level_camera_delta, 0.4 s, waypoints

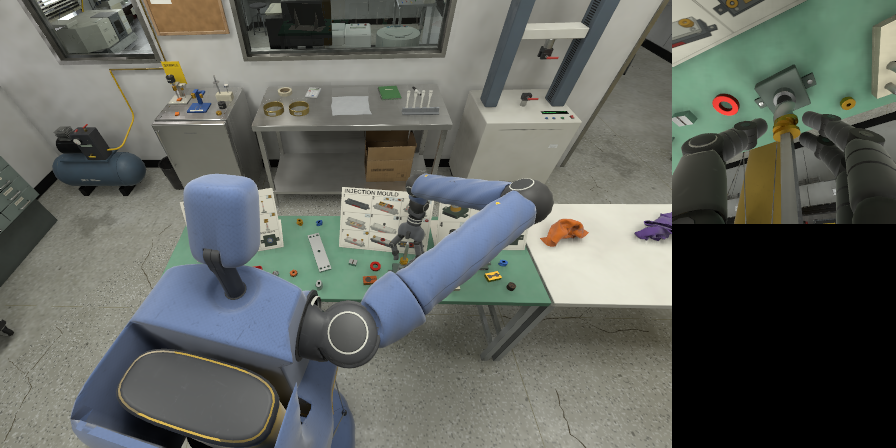R 258 1129 799, -16 92 -36, 84 -6 -53, 44, tips 0 -33 177, 15 33 178, -15 32 178. Base. Camera 2012, -3 74 67, 100 3 0

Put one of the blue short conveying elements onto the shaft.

R501482500500500500502t500499500i500501500m500500500 B500500501
